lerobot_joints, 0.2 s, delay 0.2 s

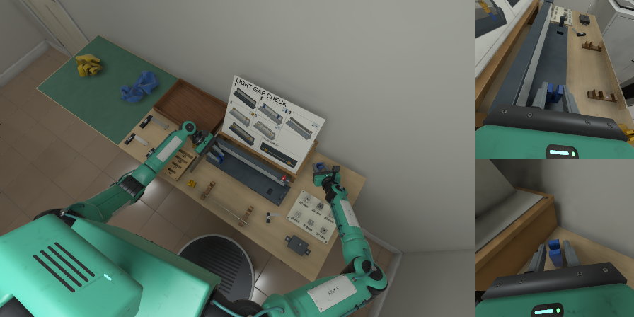R joints 48 45 -84 62 -4 9 -108, 740 -347 906, 73 43 -53, 51 -86 1, 36. L joints 26 16 -21 65 77 -87 88, 593 121 923, -15 -80 -58, -98 19 1, 29. Torso joints 867. Base. Camera 220 -218 2022, 33 21 -92, 40 -91 -6
{"right_j1.pos": 48.3, "right_j2.pos": 45.1, "right_j3.pos": -83.6, "right_j4.pos": 61.5, "right_j5.pos": -4.2, "right_j6.pos": 9.3, "right_j7.pos": -108.4, "right_grip.pos": 33, "left_j1.pos": 26.4, "left_j2.pos": 15.9, "left_j3.pos": -21.0, "left_j4.pos": 65.2, "left_j5.pos": 77.4, "left_j6.pos": -87.4, "left_j7.pos": 87.5, "left_grip.pos": 27, "t1.pos": 866.7, "forward.pos": 0.0, "left.pos": 0.0, "turn_left.pos": 0.0}

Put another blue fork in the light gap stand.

{"right_j1.pos": 48.2, "right_j2.pos": 44.6, "right_j3.pos": -83.4, "right_j4.pos": 60.7, "right_j5.pos": -4.2, "right_j6.pos": 9.6, "right_j7.pos": -108.5, "right_grip.pos": 0, "left_j1.pos": 26.4, "left_j2.pos": 15.9, "left_j3.pos": -21.0, "left_j4.pos": 65.1, "left_j5.pos": 77.3, "left_j6.pos": -87.2, "left_j7.pos": 87.4, "left_grip.pos": 0, "t1.pos": 866.6, "forward.pos": 0.1, "left.pos": 0.1, "turn_left.pos": 0.0}
